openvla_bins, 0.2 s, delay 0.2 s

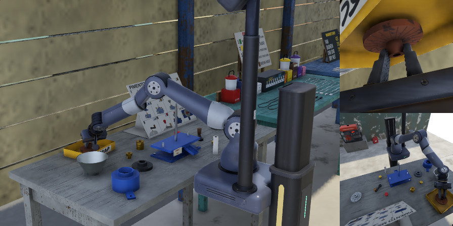R -382 147 2156, -34 49 80, -88 14 -46, 25. Base. Camera 817, -1 -96 -29

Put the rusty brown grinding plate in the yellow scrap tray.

128 131 129 128 128 128 0 128 128 128
